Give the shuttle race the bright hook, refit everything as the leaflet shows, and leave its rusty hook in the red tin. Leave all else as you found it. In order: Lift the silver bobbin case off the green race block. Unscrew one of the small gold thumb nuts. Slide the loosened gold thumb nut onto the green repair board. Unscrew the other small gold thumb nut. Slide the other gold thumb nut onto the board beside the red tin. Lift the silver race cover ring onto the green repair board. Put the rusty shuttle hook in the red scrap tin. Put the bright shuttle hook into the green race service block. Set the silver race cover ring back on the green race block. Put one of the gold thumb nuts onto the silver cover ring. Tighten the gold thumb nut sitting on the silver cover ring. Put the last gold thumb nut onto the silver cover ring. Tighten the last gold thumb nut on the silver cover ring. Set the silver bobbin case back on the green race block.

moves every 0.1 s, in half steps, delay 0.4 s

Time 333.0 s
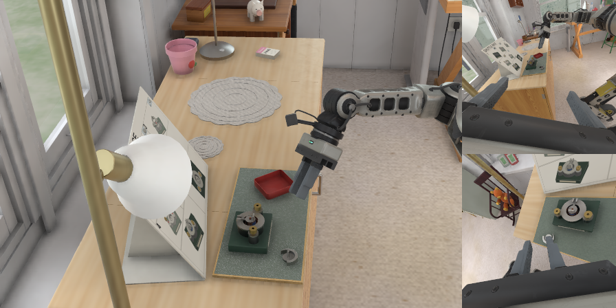C536 R516718509453577457471532590027e610688553 L515694380499527596589544488110e568726315

R469528519521530498500
R486518512513516500500
hold
hold
hold
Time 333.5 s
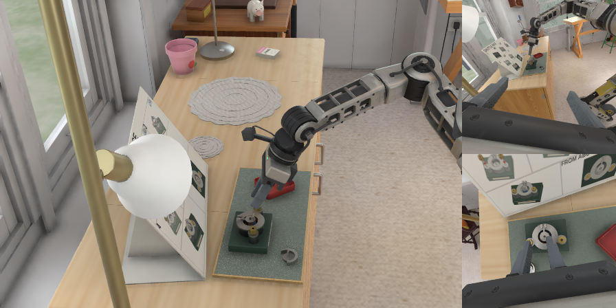C536 R495727517455589499509506599027e587666543 L515694380499527596589544488110e568726315

hold
hold
R502502499500502500500
hold
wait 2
R502512499
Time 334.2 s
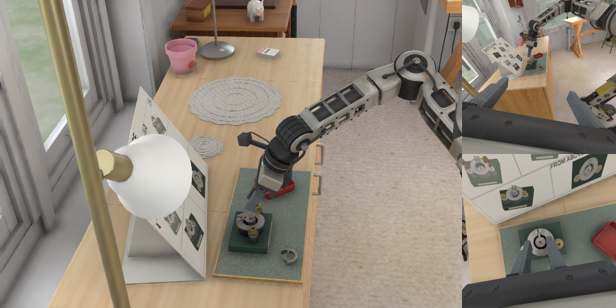C536 R494729518455589507516500599027e583664541 L515694380499527596589544488110e568726315

R504524498499498498500
R504530498
R502528499
R500526500
R501522502
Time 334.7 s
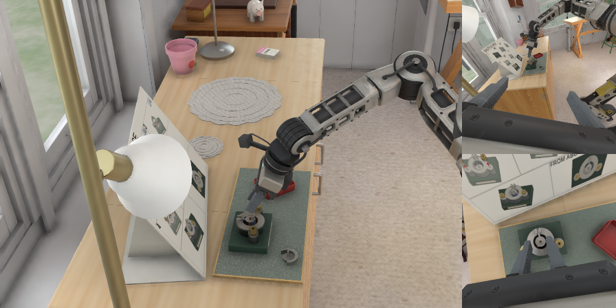C536 R494731518455589507517500599027e583664541 L515694380499527596589544488110e568726315

R500516500
R500512500
hold
hold
hold
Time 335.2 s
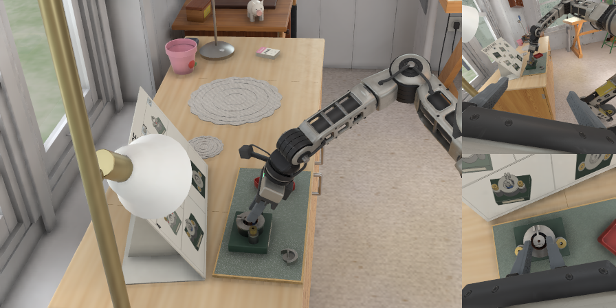C536 R494738518456590507516500599027e582666541 L515694380499527596589544488110e568726315

R500500500500500500473
hold
hold
hold
R500494500
R500486500
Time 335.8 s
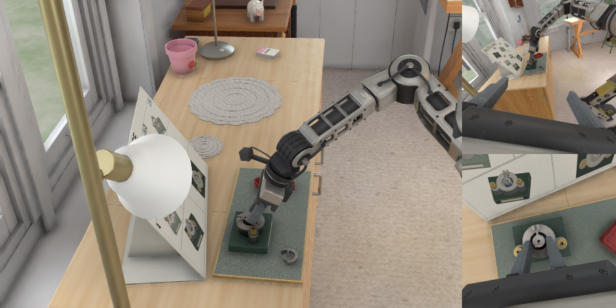C536 R494739518456590507516500599014e581667541 L515694380499527596589544488110e568726315

R500476500
R500468500
R498460492
R496458480
R493468456e484482483
R489488429e466480470
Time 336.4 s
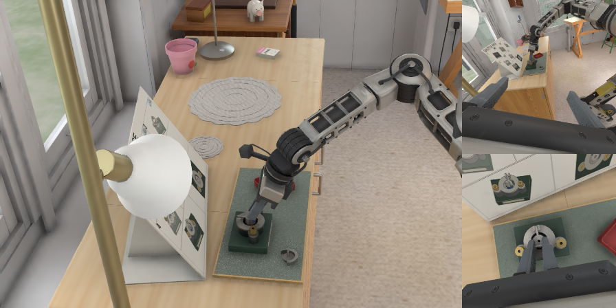C536 R494736518456590507516500599012e582666541 L515694380499527596589544488110e568726315

R489520415e453484462
R490550422e447494460
R492570443e451508467
R496572466e461516478
R498560483e473518487
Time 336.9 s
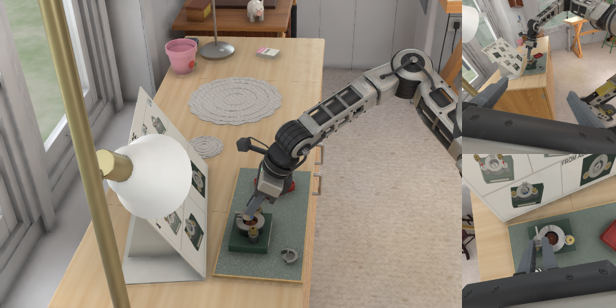C536 R493728509456590507516500599012e579661537 L515694380499527596589544488110e568726315

R501544493e483516493
R501528497e489512497
R500516500
R500510500
R500506500
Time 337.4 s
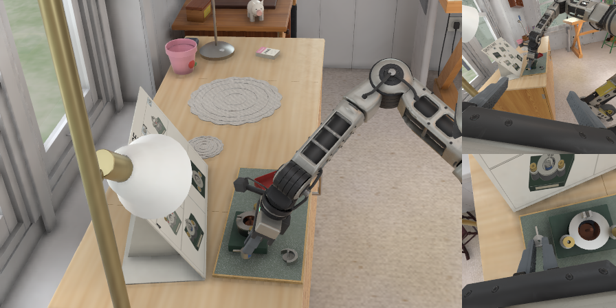C536 R491744496456590507516500599012e568663529 L515694380499527596589544488110e568726315

R500504500
hold
hold
R500500500500502500514
hold
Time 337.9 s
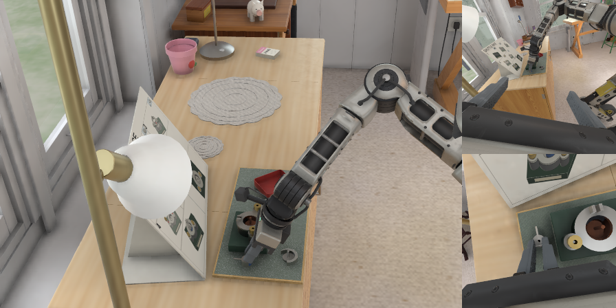C536 R491749496456590507516500599012e566664529 L515694380499527596589544488110e568726315

hold
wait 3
R500496500497504499500
R500494500488522495500
R501490502477546492500
R505484504468572487500
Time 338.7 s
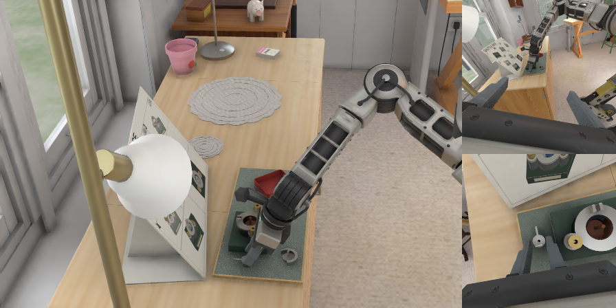C536 R491749496456590507517500599026e566664529 L515694380499527596589544488110e568726315

R506476508464588483500
R507468512465594480500e498496496
R507462521467598481500e501494497
R507462530472600481500e500492496
R507464535478600480500e498492492
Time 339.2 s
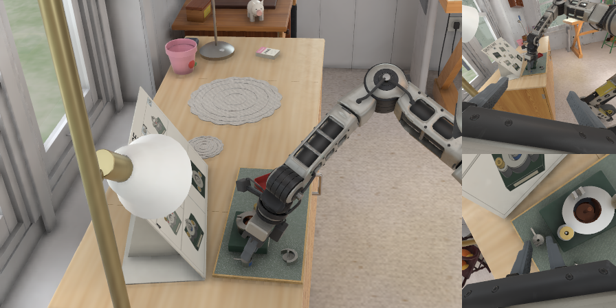C536 R492746496465594506554515583026e566664528 L515694380499527596589544488110e568726315

R507472535482600480500e492494489
R507480530486598478500e487496484
R506490524490584481500
R504498516494566485500
R503502510500538491500
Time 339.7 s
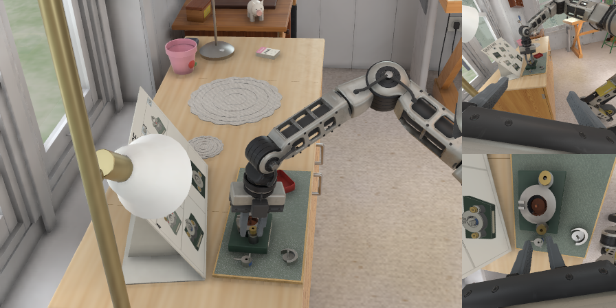C536 R493736503487599502599513503026e566662527 L515694380499527596589544488110e568726315

R500502504501514497500
hold
hold
R500512500
R500522500501498502500
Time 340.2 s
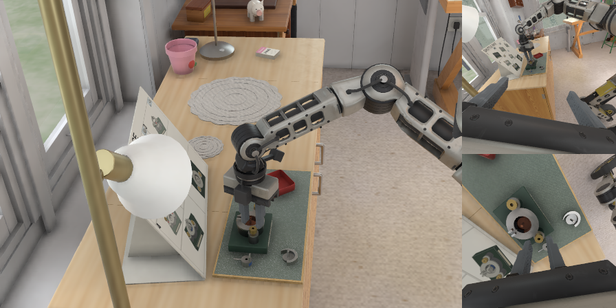C536 R495735508501600500584499446026e563662524 L515694380499527596589544488110e568726315

R500526500
R500522500
R500518500
R499512498
R499506498
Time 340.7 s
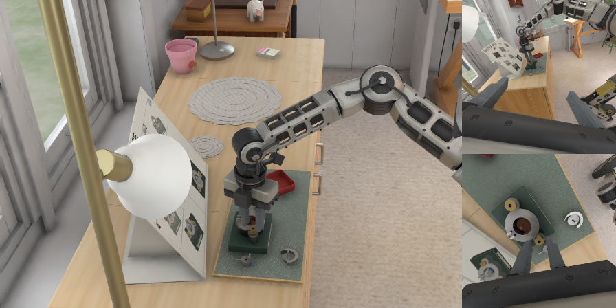C536 R495738508500600500585500447026e562662524 L515694380499527596589544488110e568726315

hold
hold
R500500500500500500473
hold
hold
